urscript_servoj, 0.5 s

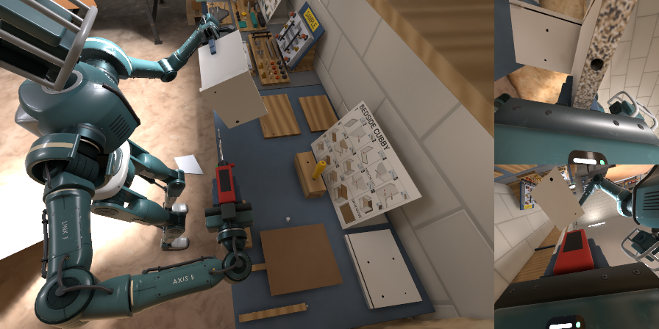R joints 113 76 -125 85 8 84 -102, 431 -304 1175, 0 100 1, -100 0 0, 42. L joints 36 38 7 90 -55 97 -162, 451 254 1189, 1 -100 -5, -36 -5 93, 16. Torso joints 432. Base. Camera 440 -590 1712, 9 53 -85, 99 -16 1
servoj([1.9792, 1.3336, -2.1804, 1.4894, 0.1428, 1.4626, -1.7750]) # right
rq_move(158) # right
servoj([0.6274, 0.6573, 0.1181, 1.5671, -0.9593, 1.6921, -2.8188]) # left
rq_move(218) # left
set_torso([0.432])
set_base([0.000, 0.000, 0.0000])

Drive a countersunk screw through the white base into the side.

servoj([1.9808, 1.3373, -2.1797, 1.4936, 0.1427, 1.4618, -1.7745]) # right
rq_move(208) # right
servoj([0.6093, 0.6230, 0.1433, 1.5456, -0.9231, 1.6840, -2.8513]) # left
rq_move(255) # left
